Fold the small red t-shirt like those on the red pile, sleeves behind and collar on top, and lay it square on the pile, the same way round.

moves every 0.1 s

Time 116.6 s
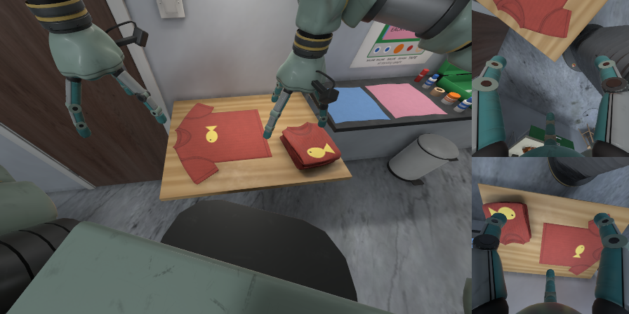C553 R533572336500600500403500525142t500418647i571541647m429541647e594524302 L442559325500600500597500475142t500582647i571459647m429459647e380526305

R501499498 L501499498
B502499505
B507498518
B513496534
B519495549
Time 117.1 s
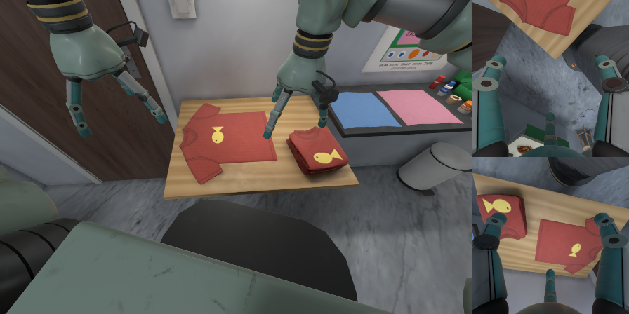C554 R531570335500600500403500524142t500418647i571541647m429541647e593522299 L441557324500600500597500476142t500582647i571459647m429459647e380524305

L501499502 B524493560
B526493566
B526493566
B524494561
R499497497 B520494552
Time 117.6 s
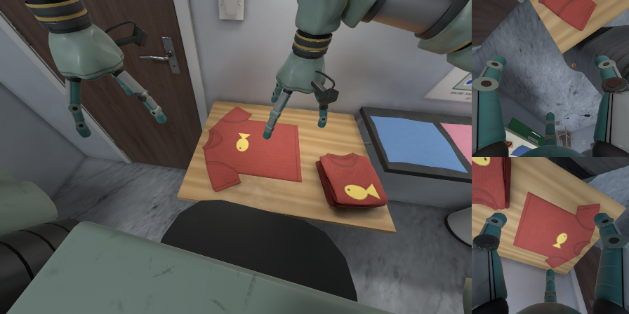C554 R528572338500600500403500523142t500418647i571541647m429541647e590524303 L437559326500600499597500477142t500582647i571459647m429459647e376526305

B515496539
B509498523
hold
hold
hold
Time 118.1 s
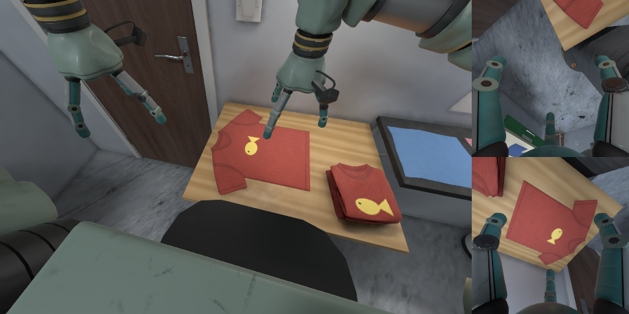C554 R532572332500600500403500524142t500418647i571541647m429541647e593524299 L441559321500600500597500476142t500582647i571459647m429459647e379526300

hold
hold
hold
hold
hold
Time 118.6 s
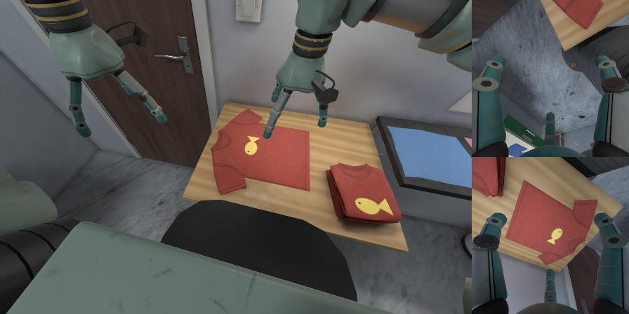C554 R532572333500600500403500524142t500418647i571541647m429541647e593524300 L441559322500600499597500476142t500582647i571459647m429459647e379526301

hold
R502499498t500503501i497498501m503498501 L502499499t500497501i496502502m504502502
R503500499500499500500t500510503i487492504m513492504 L503501500500499500500t500490503i487508504m513508504
R504502499500497500500t500504501i497498501m503498501 L505503502t500496501i497502501m503502501
R506503499500495500500t500510503i487492504m513492504 L506505503500498500500t500490503i487508504m513508504
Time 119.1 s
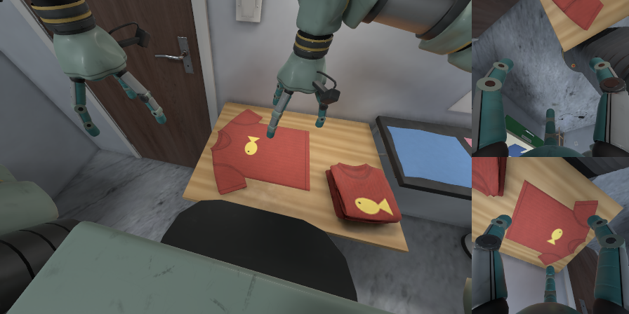C554 R532571335500600500402500522132t500425649i564536649m436537649e593523301 L441559324500600499597500477132t500576648i564463649m436463649e379525303

R508504498500493500500t500498498i503502497m497502497 L508508504500497500500t500502498i504498497m496498497
R509505497500492500500t500500498i502501497m498501497 L510510505500496500500t500500498i502499497m498499497
R510507497500491500500t500498497i504503496m496503496 L512512507500495500500t500502497i504497496m496497496
R512509497500489500500t500503498i500500498m500500498 L514513508500495500500t500497499i500500498m500500498
R513510498500488500500t500504500i498499500m502499500 L515515510501494500500t500495500i497502500m503502500
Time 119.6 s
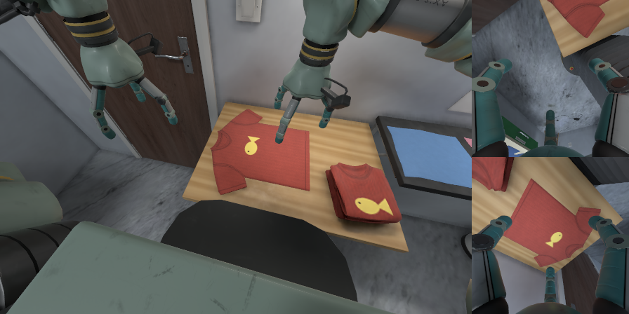C554 R536574334500600500400500509130t500427646i563536646m437536646e596524300 L446564328500600499599500483130t500573647i564463647m436463647e382526307

R515511498500487500500t500510501i488493502m512493502 L516517510501493500500t500492501i492505502m508505502
R515512497500485500500t500503500i497498500m503498500 L517519511501492500500t500482502i478513503m522513503
R516513497500484500500t500505501i493496501m507496501 L518520511500492500500t500498500i497502500m503502500
R516513497500483500500t500514501i482490501m518490501 L519521512500492500500t500502499i500500498m500500498
R517514497500482500500t500501499i498499499m502499499 L519522512500491500500t500506498i505497497m495497497
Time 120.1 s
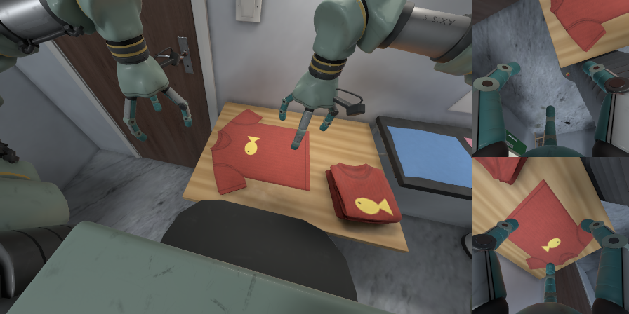C554 R543582332500600499401500485100t500440648i549528648m451528648e602528296 L453575331500600499600500495112t500566647i555469648m445469648e387532312

R517515497500482500500t500500499i501501499m499501499 L519523513500491500500t500500499
R517516497500481500500t500497499i505503498m495503498 L519524513501490500500t500495500i498501500m502501500
R517517497501480500500t500502500 L519524513501490500500t500490501i491505501m509505501
R517518497500479500500t500506500i491495500m509495500 L518525512501490500500t500484500i482510500m518510500
R517519497500479501500i498499500m502499500 L518525512500490500500t500497500i498501500m502501500
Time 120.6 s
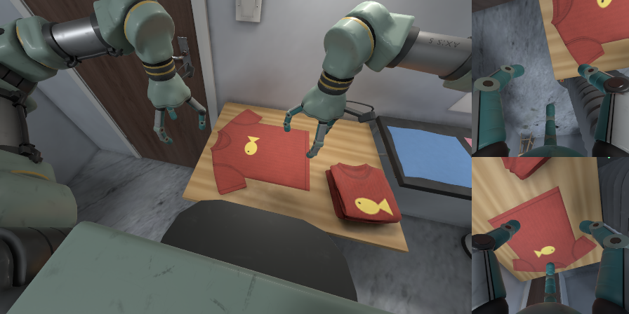C554 R550589332500600500410500457100t500440647i549529647m451529647e608532293 L461586338500600499599500510088t500554647i544475647m456475647e394537319

R516519497500479500500t500510500i490494500m510494500 L518525512500489500500t500501499i501499499m499499499
R515519497500478500500t500501500i500500499m500500499 L518525511500489500500t500504500
R514520497500478500500t500501500i495497500m505497500 L517525511501489500500t500499500i500500499m500500499
R514520498500478500500t500511499i483490498m517490498 L515526510501489500500i497502500m503502500
R513520498501478500500t500503500i498499500m502499500 L514525510501488500500t500490499i487507499m513507499
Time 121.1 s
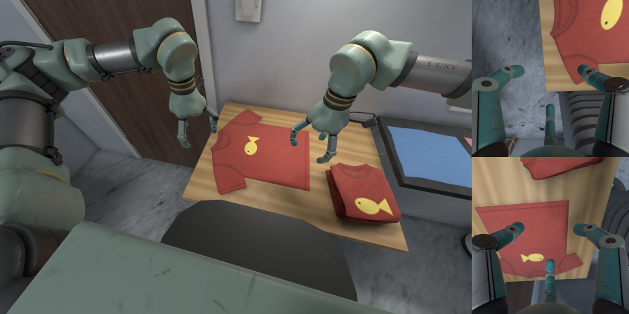C554 R556599331500600500429500430077t500449647i538522646m462522646e612536290 L468598343500600500596500527092t500556647i546473646m454473646e400544325

R513520498501477500500t500503500i502501500m498501500 L514525509501488499500t500497499i497502500m503502500
R512521498500477500500t500501500i504502500m496502500 L513524508501489499500t500497499i498501500m502501500
R511521498500478500500t500502500 L512524507500489500500t500499500i500500501m500500501
R509520498500478500500t500504500i498499500m502499500 L511523507500489500500t500496500
R508520498500479500500t500504500i495497500m505497500 L510522506500489500500t500495500
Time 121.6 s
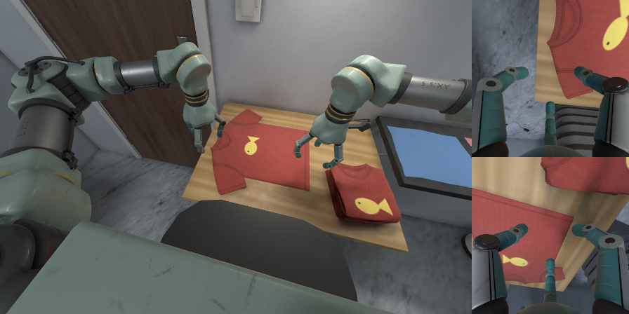C554 R561608331500600500457500410078t500452647i541523646m459523646e616540288 L474609347500600499590500543080t500549646i541476647m459476647e405551328

R508520497500479500500t500511498i486492498m514492498 L509521506501490500500t500493500i492505499m508505499
R507520498500479500500t500502500i498499500m502499500 L507520505501490500500t500497501i497502500m503502500
R506519498501480500500t500511499i488493498m512493498 L506520504501490500500t500494500i492505499m508505499
R505518499501481500500t500500501i503502501m496502501 L505519503500490500500t500484497i481511495m519511495
R504518498500482500500t500503500i501500501m499500501 L505517502500491500500t500495500i498501500m502501500
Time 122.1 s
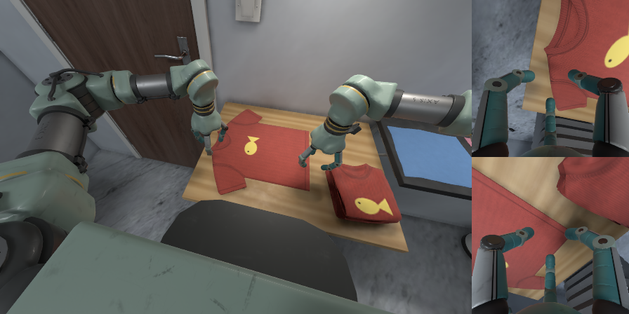C554 R564617330500600500486500401058t500461646i531518646m468518646e617544287 L476618349500600500583500556050t500536645i528484645m472484645e409558329

R504517498500482500500 L504516502500491500500t500495500i496502500m504502500
R503516499500483500500t500503500i499500500m501499500 L504515502500492500500t500502501i506496502m494496502
R503515499500484500500t500506499i491495498m509495498 L503515501500492500500t500500501
R502514499500485500500t500502500i497499500m503499500 L502513501501492500500i501499501m499499501
R501513499500487500500t500505499i493496499m507496499 L501512500501493500500t500497499i495503499m505503499
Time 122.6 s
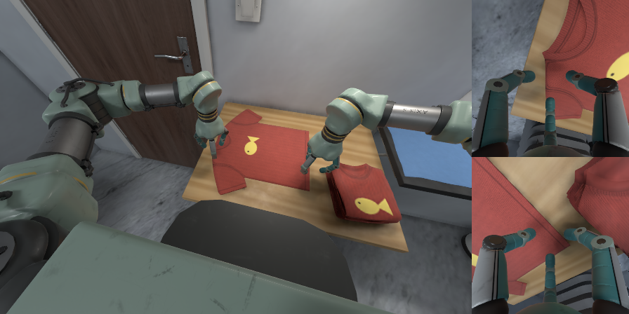C554 R565624330500600500511500401052t500465646i529517646m471517646e617547287 L478625351500600500575500566056t500537647i531482646m469482646e410563330

R501512499501488500500t500500501i502501501m498501501 L501510500501494500500t500499500i500500501m500500501
R500510498500489500500 L501509499500495500500
R500509498500490500500t500498501m497502501 L500507499500495500500i502499501m498499501
R500507499500492500500 L500506499500496500500
R500506499500494500500 L500504499500497500500
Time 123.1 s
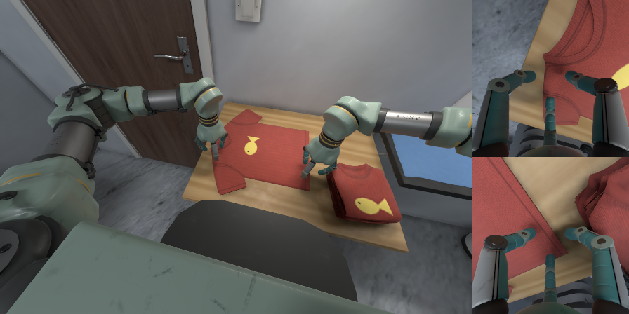C554 R565629330500600500526500403054t500465647i530517646m469518647e617549287 L478629351500600500570500572054t500536647i530482647m470482647e411566329

R500503499500496500500 L500503499500498500500
R500502499500497500500 L500501499
L500500499
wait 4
R500498498 L500498498
R500497498 L500497498
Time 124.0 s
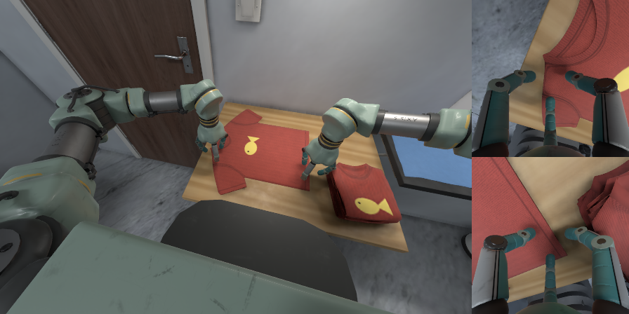C554 R565630330500600500529500404055t500464647i530517646m469518647e617550287 L478630351500600500569500573054t500536647i530482647m470482647e411567329

hold
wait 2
R500499499 L500499499
R499501499 L500501499
R499504500 L501504499
R499506500 L501506499
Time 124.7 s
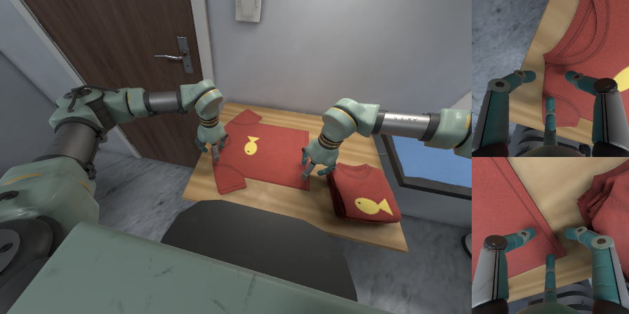C554 R565630330500600500529500404055t500464647i530517646m469518647e617550287 L478630351500600500569500573054t500536647i530482647m470482647e411567329

R499506500 L501506499
R499506500 L501506499
R498506499 L501506499
R499505499 L501505499
R500504499 L500504499
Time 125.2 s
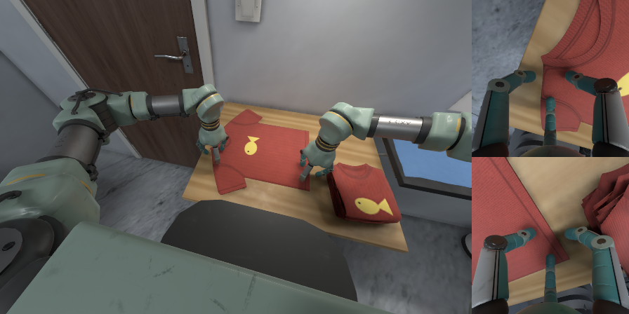C554 R564634330500600500529500404055t500464647i530517646m469518647e616552288 L479633351500600500569500573054t500536647i530482647m470482647e412569329

R500502499 L500503499
R500502499 L500503499
L500502499
Ri501501500 L500503499
Lm499500500
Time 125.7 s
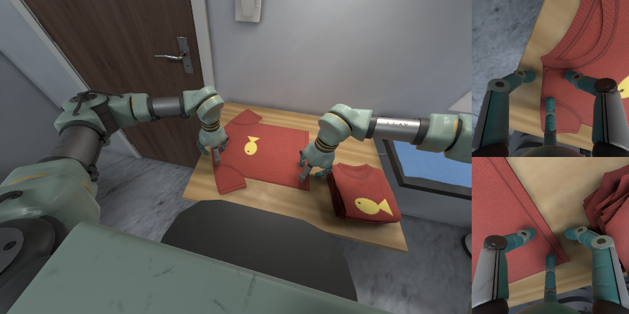C554 R564633332500600500529500404055t500464647i531518646m469518647e615552290 L478633352500600500569500573054t500536647i530482647m470482646e411568331

R500501499 L500502499
R500502499
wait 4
Ri500500501
hold
Lm498500501
Ri500499500
hold
hold
R500502499500500500500 L500502499
Rm499500501 Lm498501501
Rt500503499i494497498m504497499 Lt500496499i495503498m504503499
Rt500510497i486493495m512493496 Lt500489497i485509495m513508496
Rt500516495i479488492m520488493 Lt500482494i477514490m522513491
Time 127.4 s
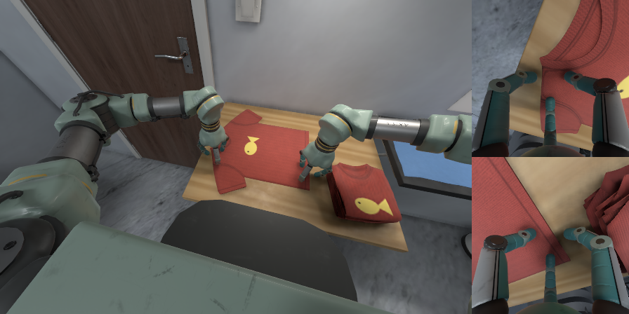C554 R564633333500600500529500404047t500467646i527515646m472516645e616552290 L478633353500600500569500573047t500532646i526485645m473484645e412569331

Rt500516496i482490493m519489493 Lt500483494i479512491m521512491
Rt500508499i492495498m509495498 Lt500491498i491505497m510506497
Rt500502501i500500502m500500502 L500500498t500499502i501499503m500500503
R499500498t500499502i504502504m496502504 L500500498t500503504i506497506m494497506
R500501499t500498502i504502503m496503503 L500501499t500517505i520488507m481489507
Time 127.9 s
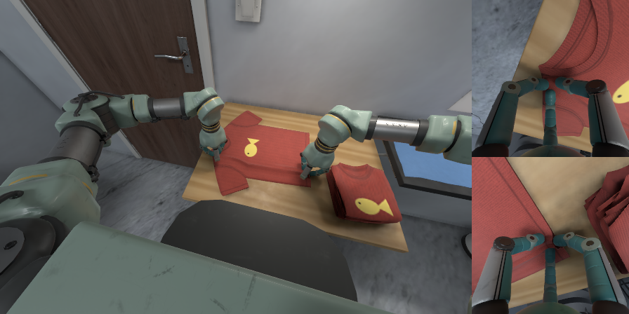C554 R564635331500600500529500404018t500480643i513507642m486508643e616554288 L479636351500600500569500573014t500518643i511494642m488493642e412570329

R500499499t500498502i503502503m496502503 L500499499t500520505i518490505
Rm498502502 Lt500522504i515491503m483490504
Rt500499501 Lt500518503i508495501m486491503
Rt500500501i499500500m500500501 Lt500515502i503498500m488492502
Lt500512502i501500500m489492502
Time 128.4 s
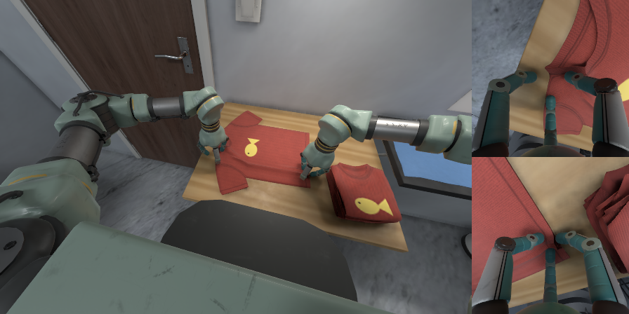C554 R564634333500600500529500404022t500480645i516509645m484509645e616552290 L478633353500600500569500573051t500536646i529483646m473485645e411569331

Lm490493502
Lt500507502
Lm492494502
Ri501500501m499501501 Lt500504501
Rt500503499i496497498m504498498 Lt500504501m494494502
R499501500t500512495i485491492m515491492 L501502499t500503501
Rt500522489i473484481m526485482 L502502498t500502502m494495503
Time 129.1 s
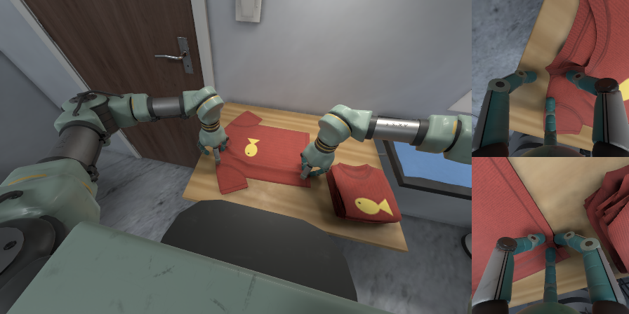C554 R564634333500600500529500404013t500484644i512507643m488507643e616552290 L478633353500600500569500573054t500537647i529483646m470483646e411569331

R498501500t500524486i472484478m527484478 L502501498
Ri476487481m524487481 L502502498t500502501m494496503
R498501499t500519488 L502502497
L502502497t500502500m494496502
L503502498t500502500
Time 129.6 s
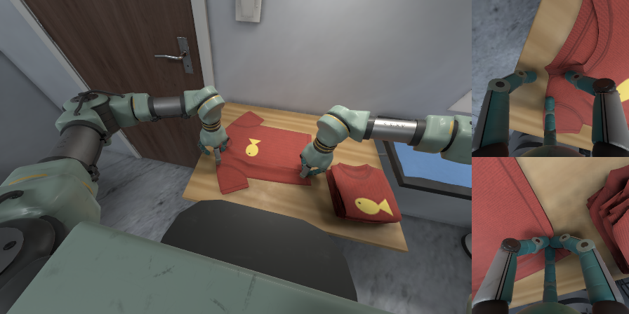C554 R563634333500600500529500404002t500490642i507503641m492504641e615552291 L479633353500600500569500573053t500536647i529483646m471482647e412568331

R499501499 L503501498t500501500
Lm494497502
L502502498
L502502498t500499500m494499501
L502502498
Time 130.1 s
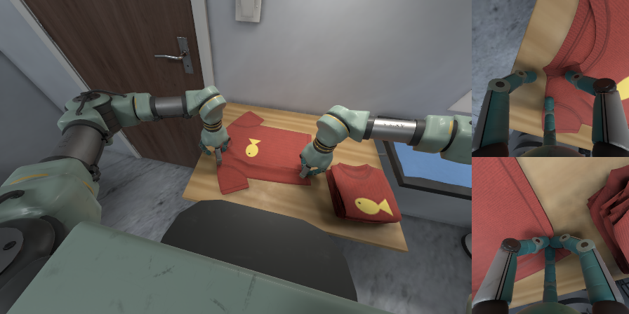C554 R563634333500600500529500404002t500490642i507504641m492504641e615552291 L480633352500600500569500572053t500536647i529483646m471481647e413568332

R500502499 L502501498m494500501
L502501498t500499500
R500501499 L502502498m495500501
L502502498m496500501
Lm497501501
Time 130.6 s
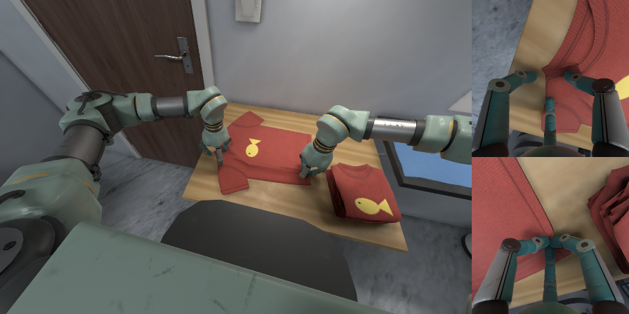C554 R563634333500600500529500404002t500490642i507504641m492504641e615553291 L481633352500600500569500572053t500534647i529483646m469482647e414569332

hold
hold
Lt500500499
R500502499 L500501499m497502500
hold
R500501499
L501501499m498501501
Lm499501501
L500502499t500500501
L500502499m499501501
hold
Lm500501501
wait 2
Lt500504500i503498500m497500501
Lm496499501
Lt500505500
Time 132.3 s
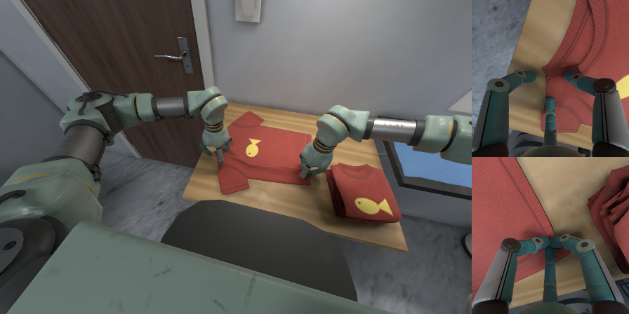C554 R563634333500600500529500404002t500490642i507504641m492504641e615553291 L481633352500600500569500572054t500535647i531482646m470483647e414569332

Lm495499500
Lt500503500
Lm495498501
L500501499t500496500i496502500m502501501
Lm503501501
Lm504502500
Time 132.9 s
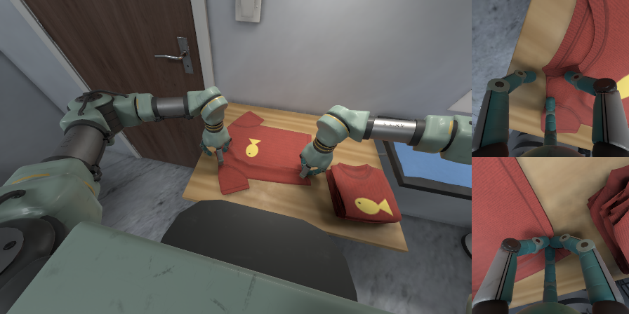C554 R563634333500600500529500404002t500490642i507504641m492504641e615553291 L481633352500600500569500572052t500534646i529483646m470483646e414569332

Lt500495500i496502500m504502500
Li496502500m504502500
Lt500495500i496502500m504502500
L499502499t500496500i496502500
Lt500496500i496502500m503502500
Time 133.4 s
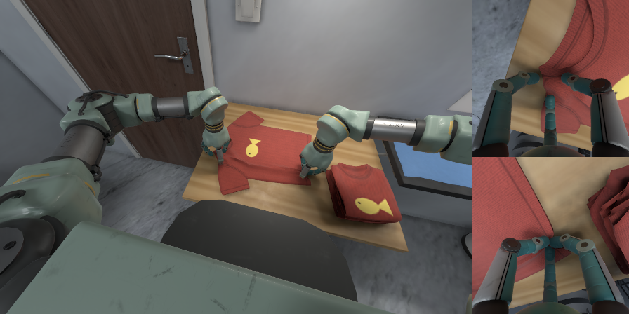C554 R563634333500600500529500404002t500490642i507504641m492504641e615553291 L481633352500600500569500572041t500528646i524486646m475486646e414569332

Lt500496500i496502500m503502500
Lt500496500i496502500
Lt500496500i496503500m503501501
Lt500496500i496503500m503501501
Lt500496500i496503500m503501501
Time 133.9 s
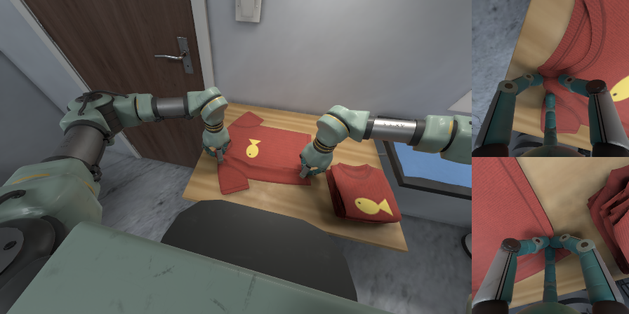C554 R563634333500600500529500404002t500490642i507504641m492504641e615553291 L481633352500600500569500572030t500523646i519489646m479488646e414569332

Lt500496500i496502500m503502500
Lt500496500i496502500m504502500
Lt500496500i496502500
Lt500496501i496502500m503502501
Lt500496501i496503500m503502501
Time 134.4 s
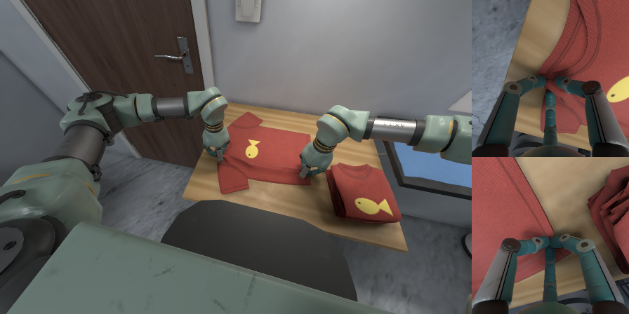C554 R563634333500600500529500404002t500490642i507504641m492504641e615553291 L481633352500600500569500572019t500517646i514492647m483490646e414569332

Lt500496501i496503500m503502501
Lt500495500i496503500m504502500
Lt500494500i495503500m504502500
L499502499t500494500i495503500m504502500
Lt500494499i495503499m504502500
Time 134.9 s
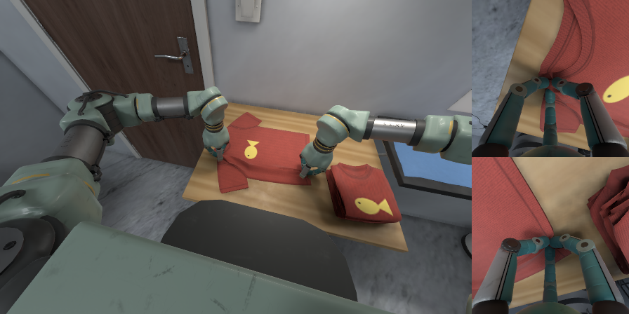C554 R563634333500600500529500404002t500490642i507504641m492504641e615553291 L481633352500600501569499572007t500511647i508494648m488492647e414569332

Lt500500499i494504499m504503500
Lt500501499i494504499m505503500
Li494504499
L499501499i494504499m501500500
Lt500491496i488507492m511506494
Lt500479489i475515479m524513482
Lt500470480i465520464m535519469
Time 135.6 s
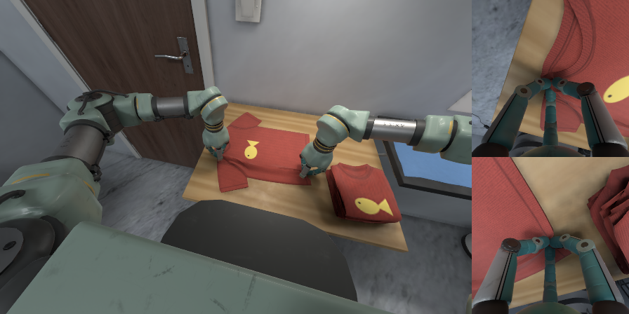C554 R563634333500600500529500404002t500490642i507504641m492504641e615553291 L481633352500600500569500572003t500511646i505496648m490495647e414569332

L500502499i464521464m535519468
Li465521464
Lm534519469
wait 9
R500500499 L500500499
R500498499 L500499499
R500495499 L500495499
R500491499 L499491499
R500486500 L500487500
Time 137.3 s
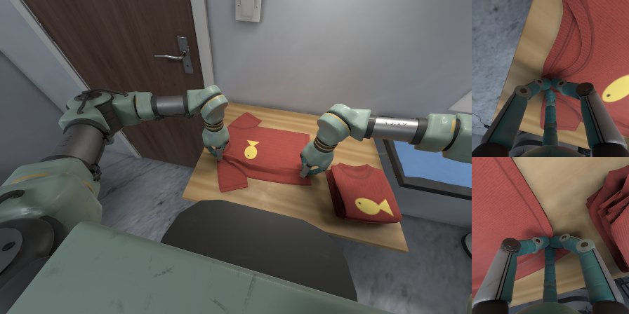C554 R563634331500600500529500404002t500490642i507503641m492504641e615553289 L482633350500600500569500573002t500510646i505496648m491495646e414569330

R500483500 L500484500
R501482501 L500483501
R501481502 L500481503
R501481504 L501481504
R501481505 L501481505
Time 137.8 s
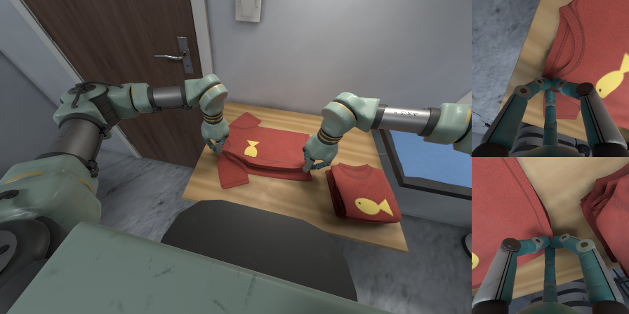C554 R564627332500600500529500404002t500490642i507503641m492504641e616549288 L482626351500600500569500573002t500510646i505496648m491495646e414565331

R501482505 L502482505
R502482506t500519488 L502483506
R502483507 L502484506
R502485506 L502485506
R502488506 L502487506
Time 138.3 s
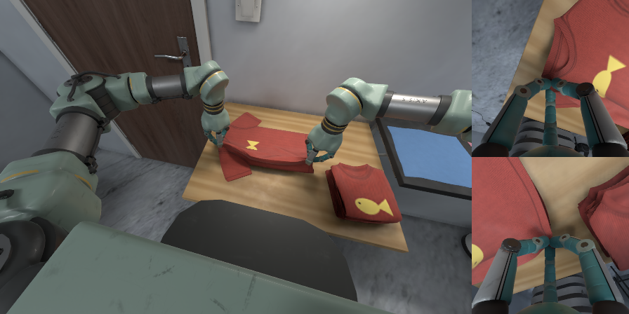C554 R565620335500600500529500404002t500490642i507503641m492504641e615544289 L483619354500600500569500573002t500510646i505496648m491495646e415561332

R502490505i476487481m525487481 L502489506500499499500
R501492504 L501492504
R501494502 L500494503
R500496501t500520488i476487480m525487480
hold
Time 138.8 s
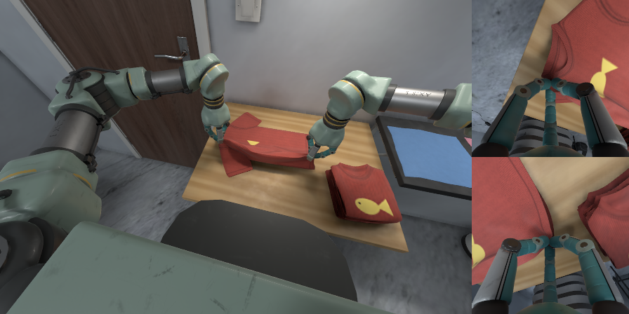C554 R565618337500600500529500404002t500490643i507503642m492504642e614543289 L483617356500600500568500573002t500510646i505496648m491495646e416559332

hold
Rt500520487i475486479
Rm526486479
hold
R500498499 L500498499
R500497499t500521487 L500497500
R501495500 L500495501
R501493501 L500493502
R501491503 L501490502
R502489504 L501489503
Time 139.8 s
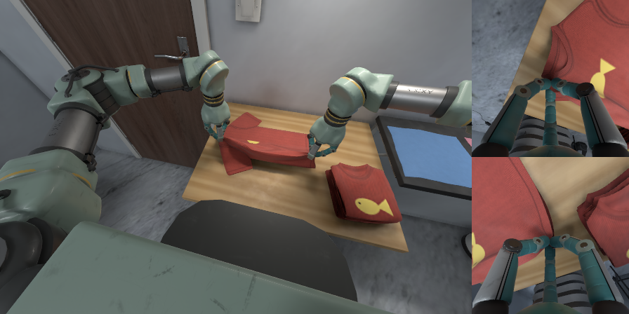C554 R565616338500600500529500404002t500490643i507504642m492504642e614542289 L483615357500600500568500573002t500510646i505496648m491495646e416558333

R502487505 L501487505
R502486505 L501486506
R502486506 L502485507
R503485507 L502484508
R503484509 L502484509
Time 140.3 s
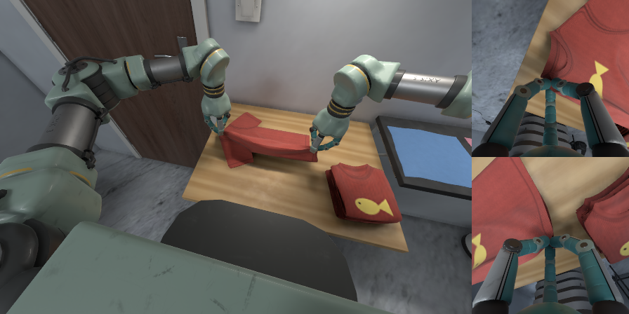C554 R566610341500600500529500404002t500490643i507504642m492504642e613538289 L484610360500600500568500573002t500510646i505496648m491495646e418554333

R504483510 L502483510
R504483510 L502483511
R504483511 L503483512
R503484512 L503483512500501501500
R504485513 L503484512
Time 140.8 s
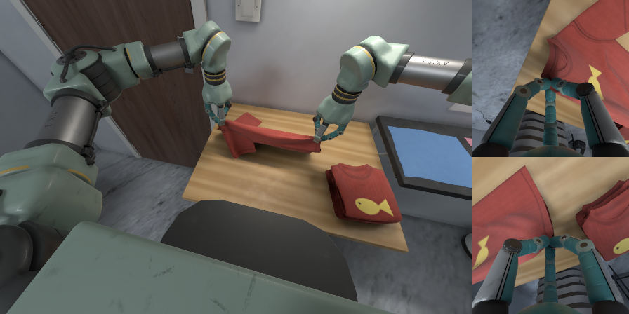C554 R568604346500600500529500404002t500490643i507504642m492504642e611534290 L485603366500600500568500573002t500510646i505496648m491495646e421549334

R504485513 L503484513
R504485513 L503486514
R504486513 L504486514
R504487513 L503487513
R504489512 L503488513
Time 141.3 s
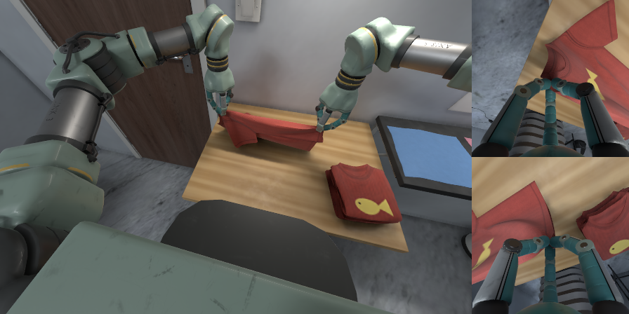C554 R570598352500600500529500404002t500490643i507504642m492504642e607531292 L486597372500600500569501573002t500510646i505496648m491495646e426544335

R503489512 L503489512
R503490511501500499500 L503490511
R503491510 L503491510501500500500
R503493508 L503492509
R502494507 L502494507
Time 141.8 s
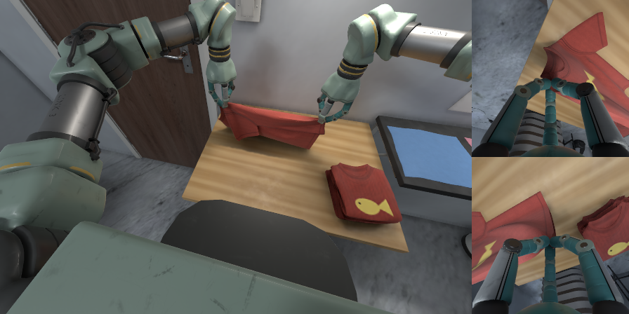C554 R571594357501600500529500404002t500490643i507504642m492504642e603530294 L488593377500600500569500573002t500510646i505496648m491495646e430541336

R502495505 L501495505
R501496503 L501497503
hold
L500498499
hold
hold
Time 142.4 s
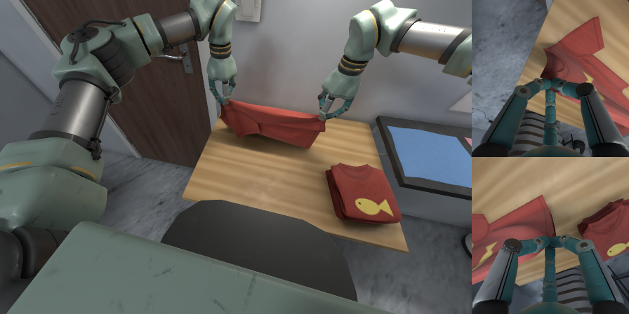C554 R571593359501600500529500404002t500490643i507504642m492504642e602529295 L488592379500600500569500573002t500510646i505496648m491495646e432540336

hold
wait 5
R500499498501500500500 L500499499501500500500
R500500498502500500500 L500500498502500499500
R500501498504500499500 L499501497504500499500
R500502497506500499500 L499502497506500498500
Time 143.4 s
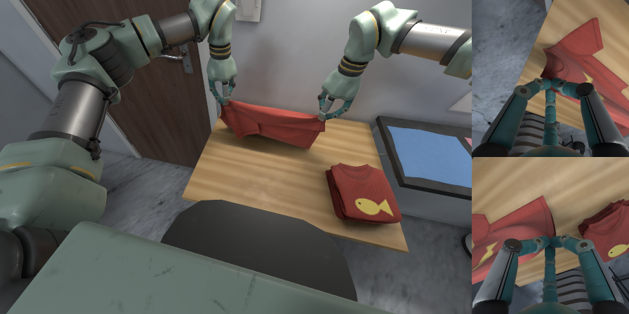C554 R571594359501600502529502404002t500490643i507504642m492504642e603529295 L488593379500600502569498573002t500510646i505496648m491495646e430541336

R499503496508500498500 L499503496508500498500
R499504495510500498500 L499503495510500497500
R498505494511500497500 L499504494511500497500
R499506493512500497500t500521486 L498505493512499497500
R498507492512500497500 L498507492512500497500
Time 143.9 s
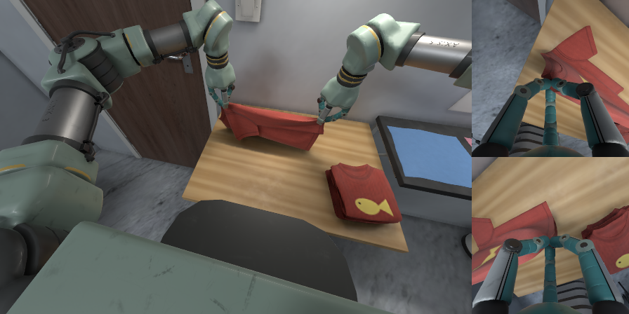C554 R571596358504598517529515406002t500490643i507504642m492504642e609531291 L488595378504599517568485571002t500510646i505496648m491495646e423545335

R498508491512500497500 L498508492512500496500
R498508490511500498500 L498509491511500497500
R497509489510500498500 L497509490510500497500
R497510488508500498500 L497510488508500498500
R496511487506500498500e504507498 L497511486506500498500e489516496
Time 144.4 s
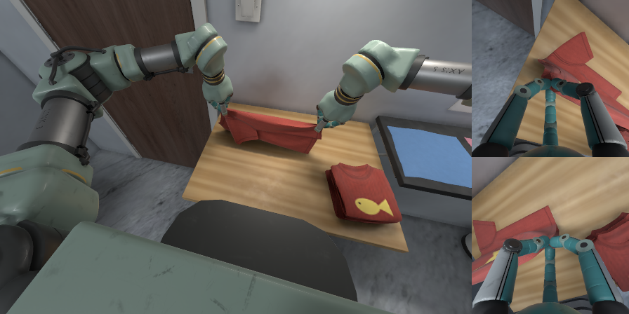C554 R570600355508594532530529409002t500490643i507503642m492504642e615534286 L487599375508594532567471568002t500510646i505496648m491495646e415550333

R496511486504500499500 L496511485504500499500
R496512485 L496512484502500499500
R496512484 L496511484
R496512483501500500500 L496512483
R496512482 L496512482
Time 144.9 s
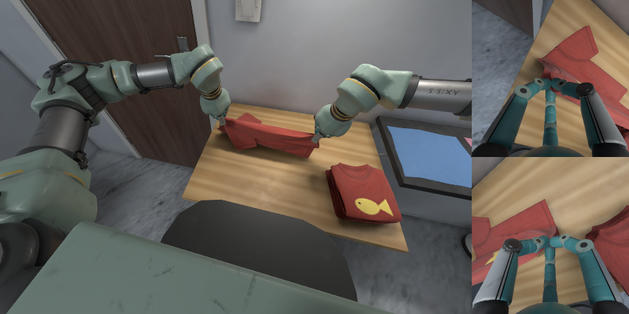C554 R569606349509593536530532410002t500490643i507503642m492504642e618536285 L485605369509593536567467567002t500510646i505496648m491495646e411555331

R496512481 L495512481
R495511481 L495512481
R495511481 L495511481
R495511481 L496511482
R496510482 L496510482
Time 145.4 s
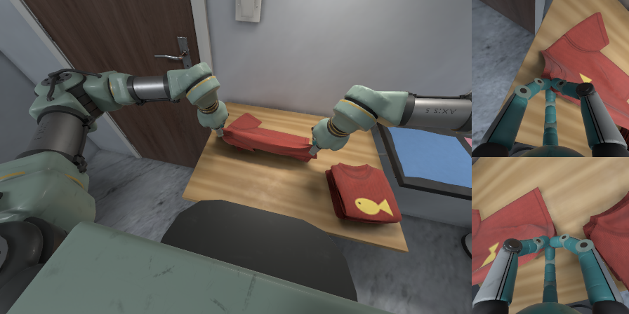C554 R567612341509593537530532410002t500490643i507503642m492504642e619539284 L483611361509593536567468567002t500510646i505496648m491495646e408558329

R496509483 L496509483
R497508484 L496508484
R497507486 L497507486
R497505488 L497505489
R498503492 L498503492
